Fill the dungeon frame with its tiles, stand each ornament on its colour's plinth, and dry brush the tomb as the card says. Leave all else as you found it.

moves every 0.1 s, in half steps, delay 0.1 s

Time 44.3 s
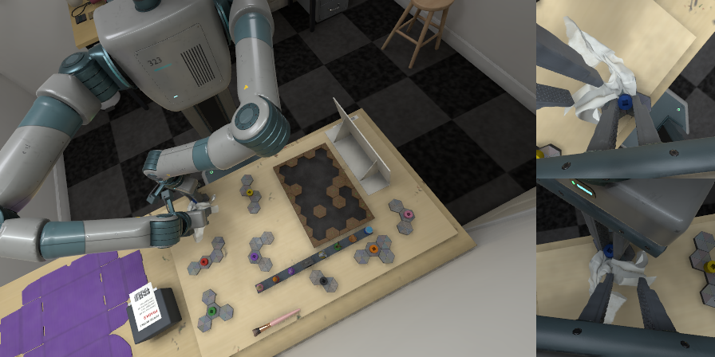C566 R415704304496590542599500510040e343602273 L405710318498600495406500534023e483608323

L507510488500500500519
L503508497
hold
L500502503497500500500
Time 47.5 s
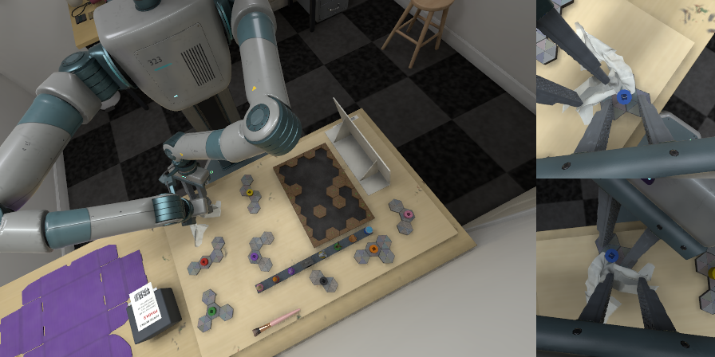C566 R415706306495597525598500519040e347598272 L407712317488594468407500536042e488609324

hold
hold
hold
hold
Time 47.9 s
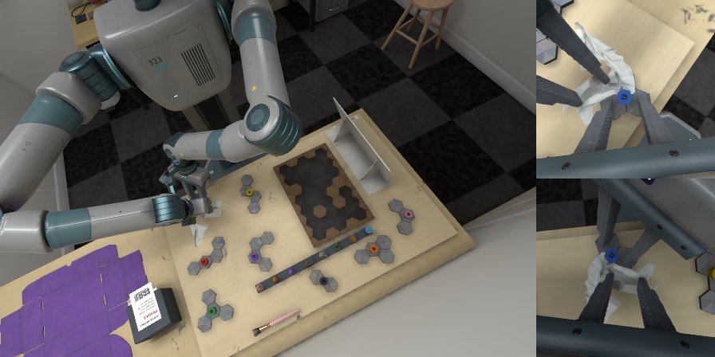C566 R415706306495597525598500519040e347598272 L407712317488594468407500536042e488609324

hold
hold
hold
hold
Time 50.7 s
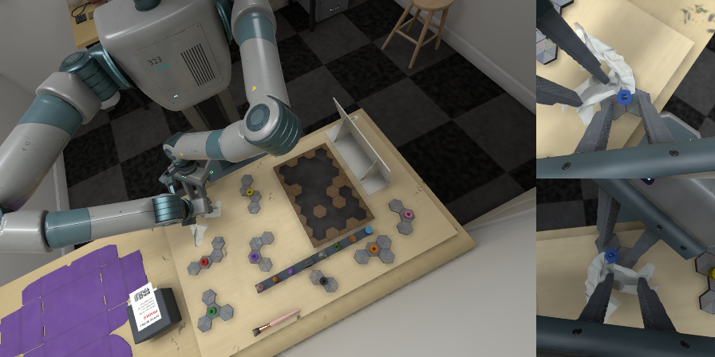C566 R415706306495597525598500519040e347598272 L407712317488594468407500536042e489609324

hold
hold
hold
hold
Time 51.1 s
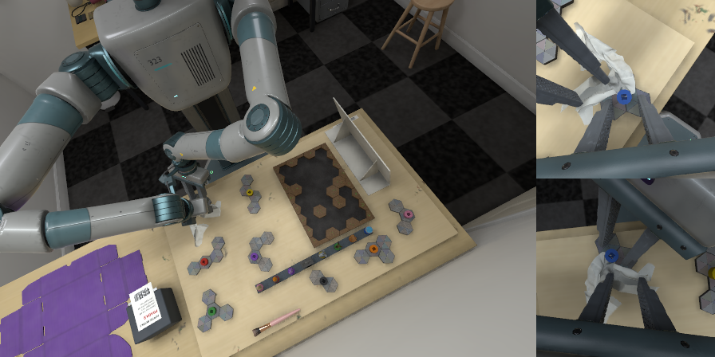C566 R415706306495597525598500519040e347598272 L407712317488594468407500536042e489609324

hold
hold
hold
hold
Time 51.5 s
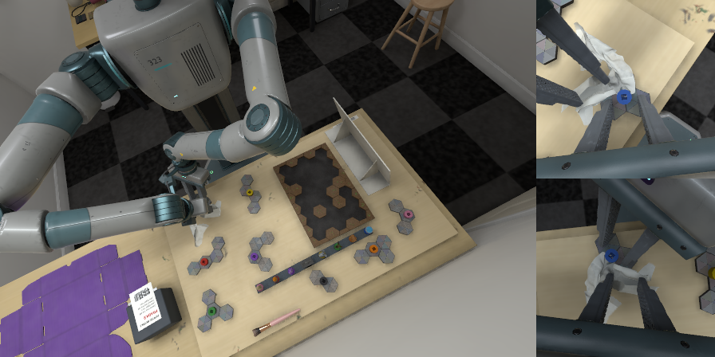C566 R415706306495597525598500519040e347598272 L407712317488594468407500536042e489609324

hold
hold
hold
hold
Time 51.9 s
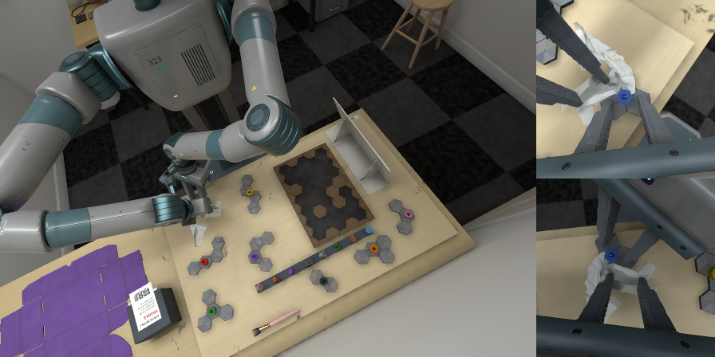C566 R415706306495597525598500519040e347598272 L407712317487594468407500536042e489609324

hold
hold
hold
hold
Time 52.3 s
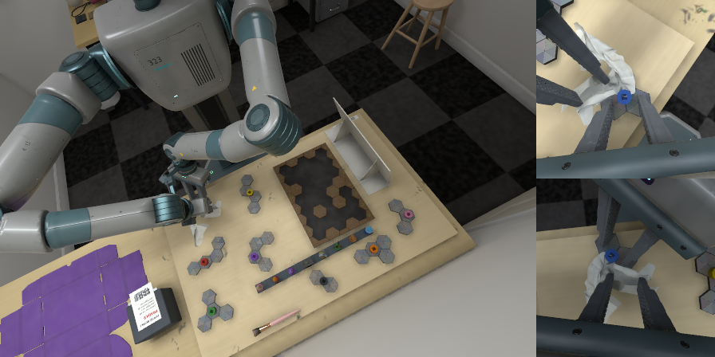C566 R415706306495597525598500519040e347598272 L407712317487594468407500536042e489609324

hold
hold
hold
hold
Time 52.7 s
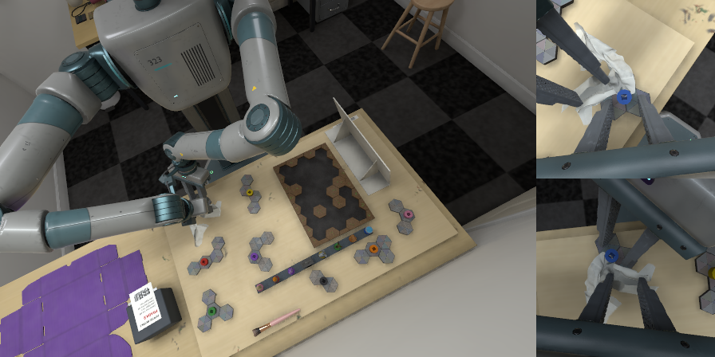C566 R415706306495597525598500519040e347598272 L407712317487594468407500536042e489609324

hold
hold
hold
hold
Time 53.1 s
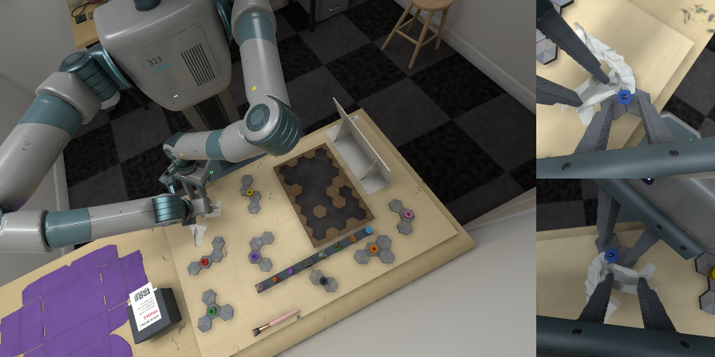C566 R415706306495597525598500519040e347598272 L407712317487594468407500536042e489609324

hold
hold
hold
hold
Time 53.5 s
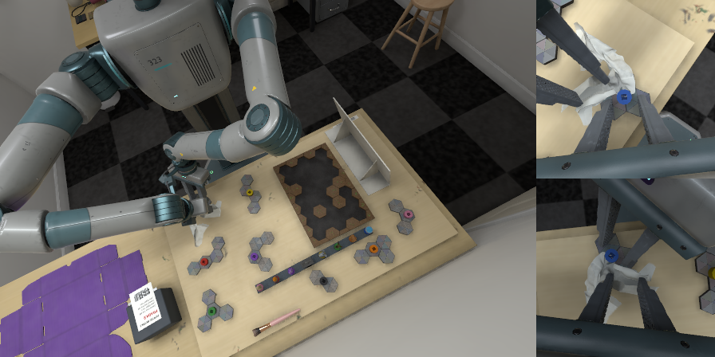C566 R415706306495597525598500519040e347598272 L407712317487594468407500536042e489609324

R510510502
R518522499
R518532499
R513534499
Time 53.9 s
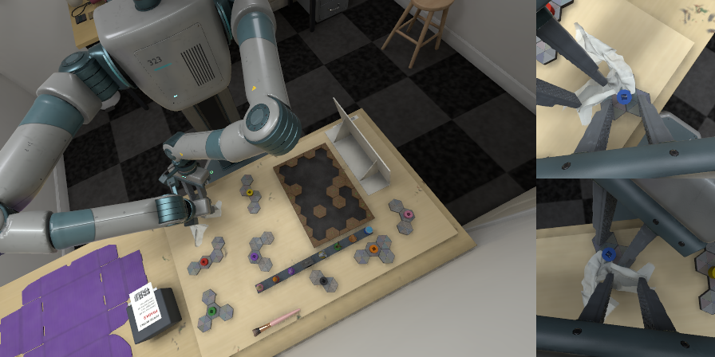C566 R417708306495597525598500519040e349599272 L407712317488594468407500536042e489609324

R506532500500500500500
R501528501
R500518503
hold
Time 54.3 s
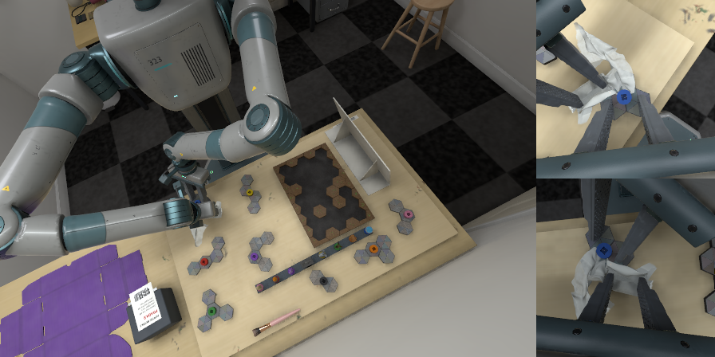C566 R418713306495597526598500519040e351603271 L407712317488594468407500536042e488609324

R500504503500500500490
R501504501500500500490
R500504500500500500490
R499504501500500500490
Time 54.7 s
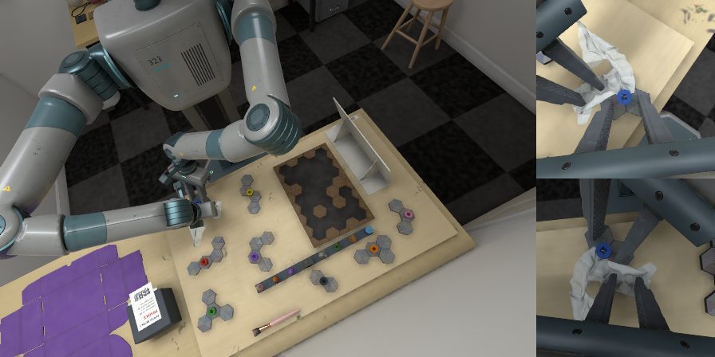C566 R418713306495597526598500519030e351604271 L407712317487594468407500536042e488609324

R499504501500500500490
R500504503500500500490
R500504503500500500494
R500504503500500500494
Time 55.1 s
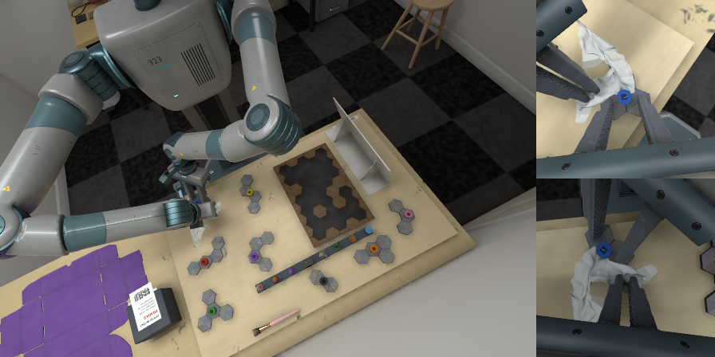C566 R418713305495597526598500519003e351604271 L407712317487594468407500536042e489609324

hold
hold
hold
hold
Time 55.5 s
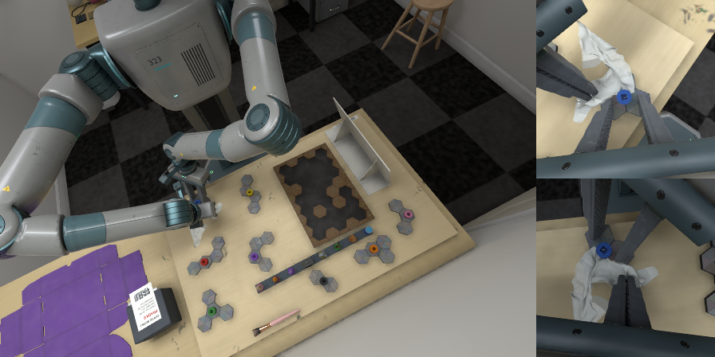C566 R418713305495597526598500519002e351604271 L407712317487594468407500536042e489609324

hold
hold
hold
hold
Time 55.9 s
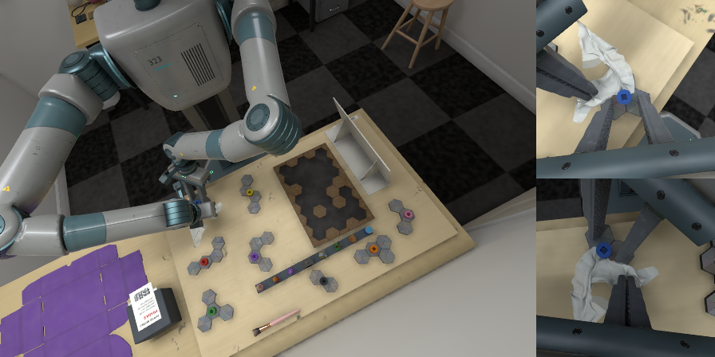C566 R418713305495597526598500519002e351604271 L407712317487594468407500536042e489609324

hold
hold
hold
hold
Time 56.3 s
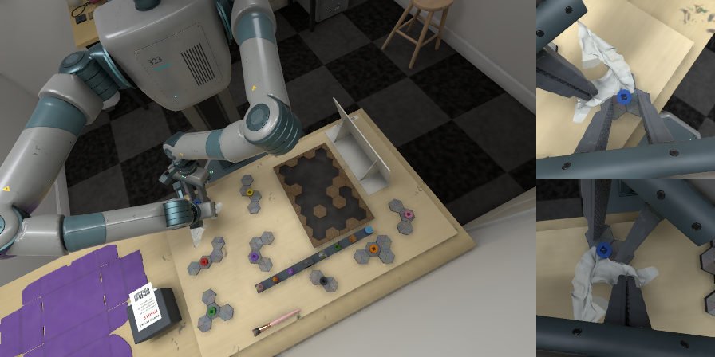C566 R418713305495597526598500519002e351604271 L407712317487594468407500536042e489609324

hold
hold
hold
hold
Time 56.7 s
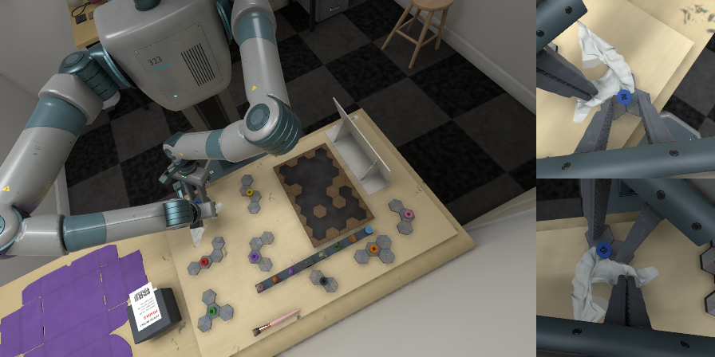C566 R418713305495597526598500519002e351604271 L407712317487594468407500536042e489609324

hold
hold
hold
hold
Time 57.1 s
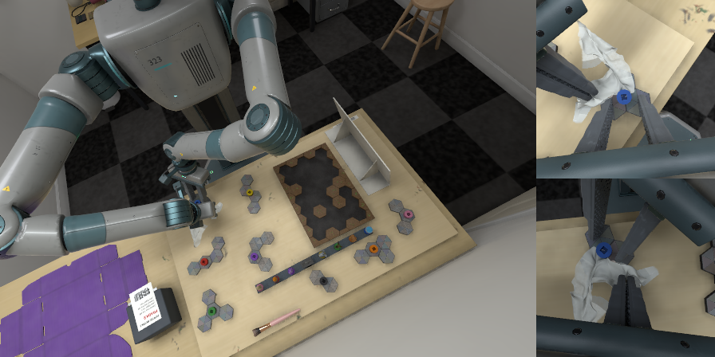C566 R418713305495597526598500519002e351604271 L407712317487594468407500536042e489609324

hold
hold
hold
hold
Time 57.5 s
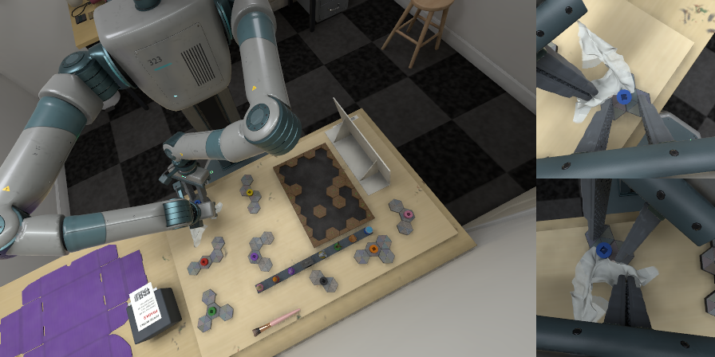C566 R418713305495597526598500519002e351604271 L407712317487594468407500536042e489609324

hold
hold
hold
hold
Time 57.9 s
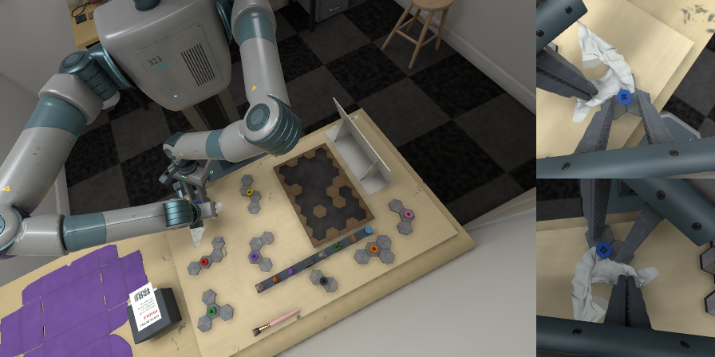C566 R418713305495597526598500519002e351604271 L407712317487594468407500536042e489609324

hold
hold
hold
hold
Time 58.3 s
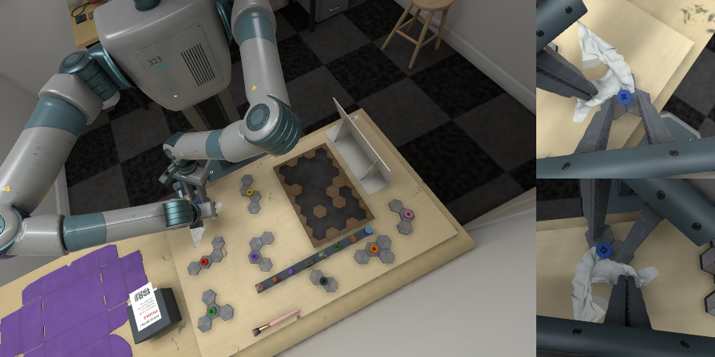C566 R418713305495597526598500519002e351604271 L407712317487594468407500536042e489609324

hold
hold
hold
hold
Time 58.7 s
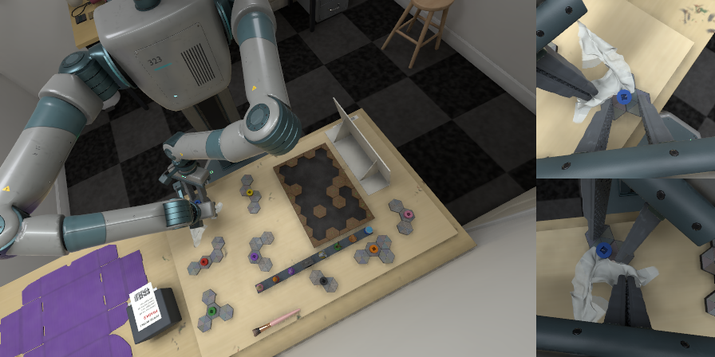C566 R418713305495597526598500519002e351604271 L407712317487594468407500536042e489609324

hold
hold
hold
hold
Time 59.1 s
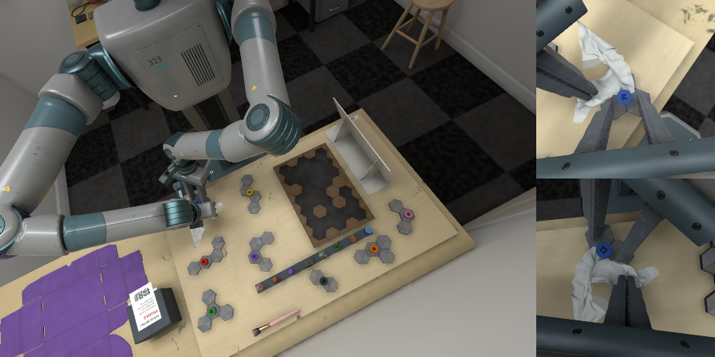C566 R418713305495597526598500519002e351604271 L407712317487594468407500536042e489609324

hold
hold
hold
hold
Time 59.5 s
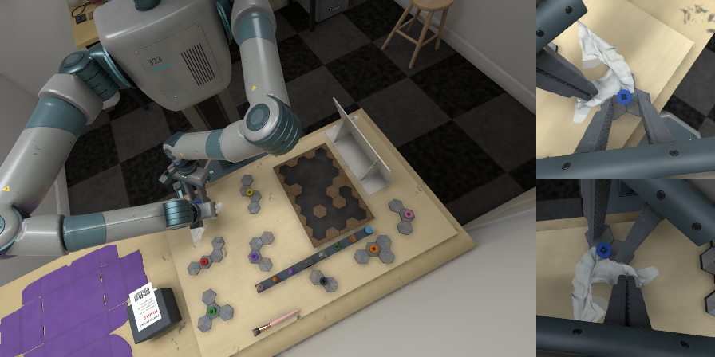C566 R418713305495597526598500519002e351604271 L407712317487594468407500536042e489609324

R500502503
R496490504
R491476505
R487462504
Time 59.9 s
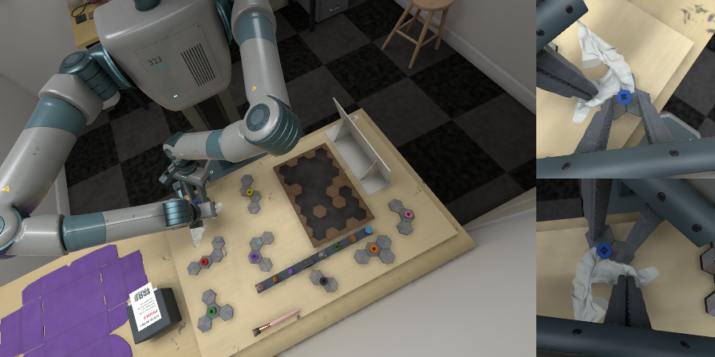C566 R417713306495597526598500519002e351604271 L407712317487594468407500536042e489610324

R486452505
R484448507
R484448507e481466509
R487452507
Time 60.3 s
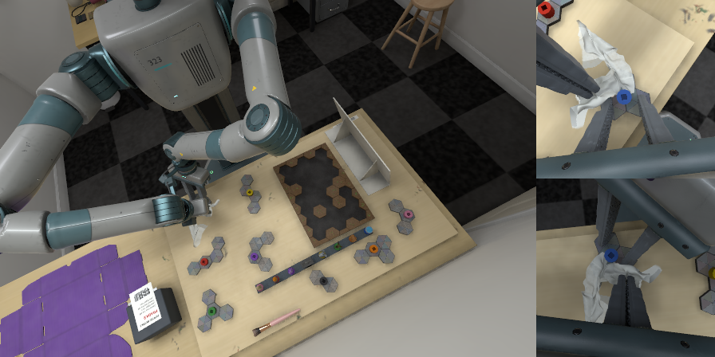C566 R415705306496597525598500519002e346600272 L407712317488594468407500536042e488609324

R487458507
R489460505
R490462507
R490462507
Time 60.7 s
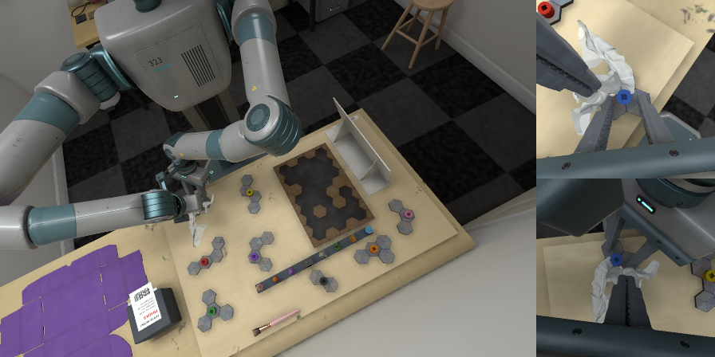C566 R413698307495597526598500519002e343594274 L407712317487594468407500536042e489610324

R491462505
R490460507
R491460505
R493460504
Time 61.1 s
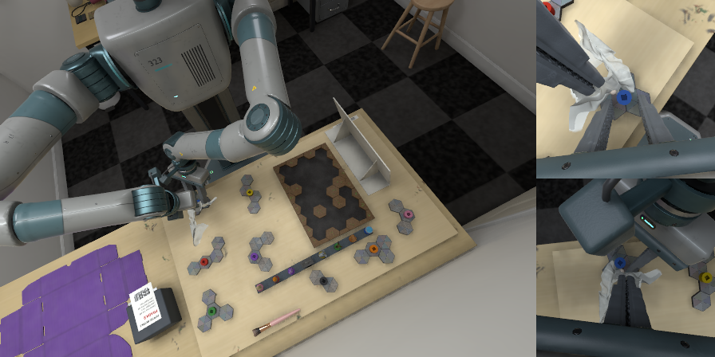C566 R411692308495597526598500519002e339591275 L407711317488594468407500536042e489609324

R494464503
R496474501
hold
hold
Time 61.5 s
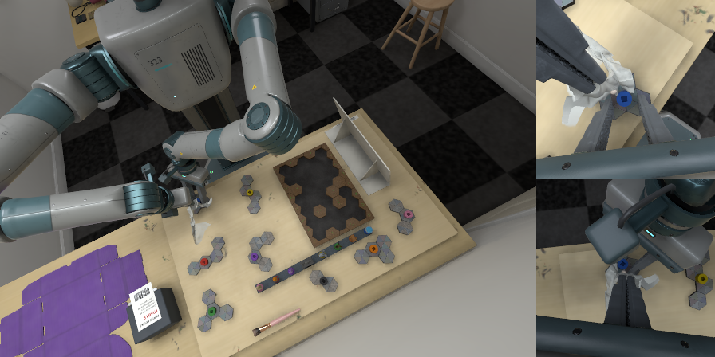C566 R409688308495597526598500519002e337588276 L407711317488594468407500536042e489609324

hold
hold
hold
hold
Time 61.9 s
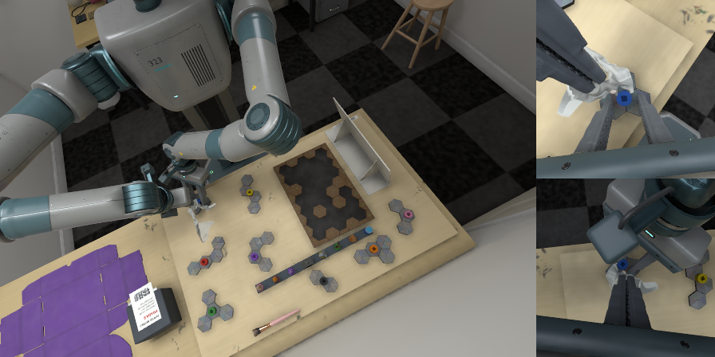C566 R409687308495597526598500519002e336588277 L407711317488594468407500536042e489609324

hold
hold
hold
hold
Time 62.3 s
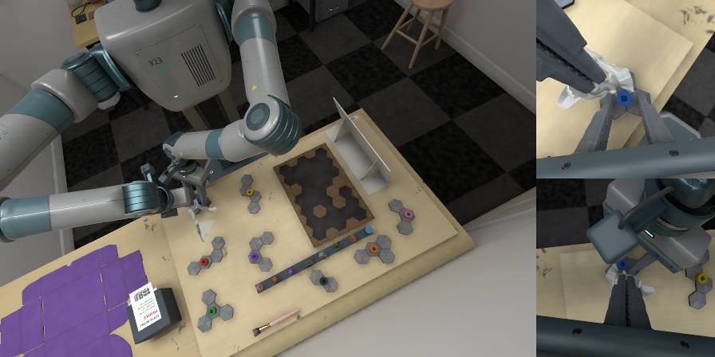C566 R409687308495597526598500519002e336588277 L407711317488594468407500536042e489609324

hold
hold
hold
hold
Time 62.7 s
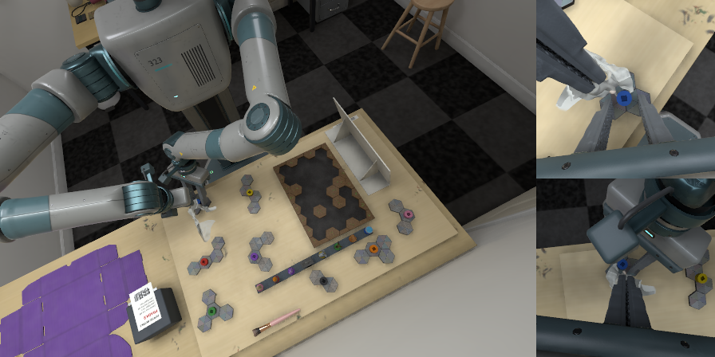C566 R409687308495597526598500519002e336588277 L407711317487594468407500536042e489609324

hold
hold
hold
hold
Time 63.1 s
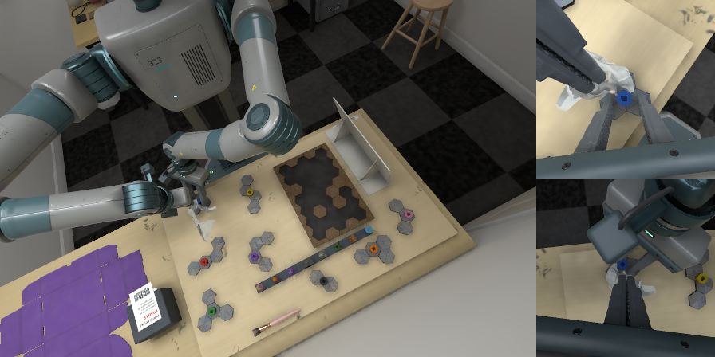C566 R409687308495597526598500519002e336588277 L407711317487594468407500536042e489609324

hold
hold
hold
hold
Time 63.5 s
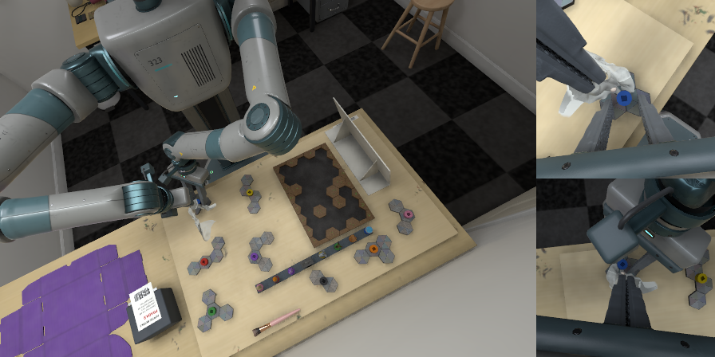C566 R409687308495597526598500519002e336588277 L407711317487594468407500536042e489609324

hold
hold
hold
hold
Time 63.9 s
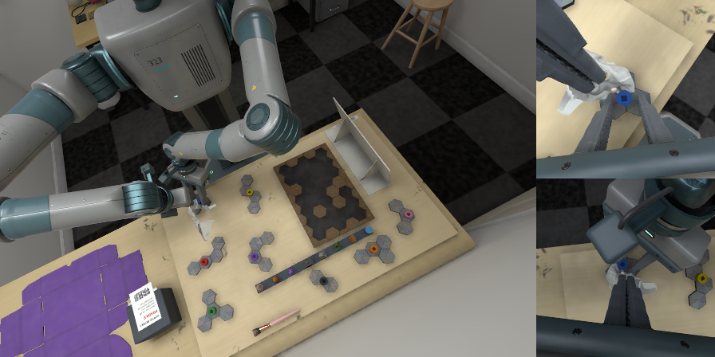C566 R409687308495597526598500519002e336588277 L407711317487594468407500536042e489609324

hold
hold
hold
hold
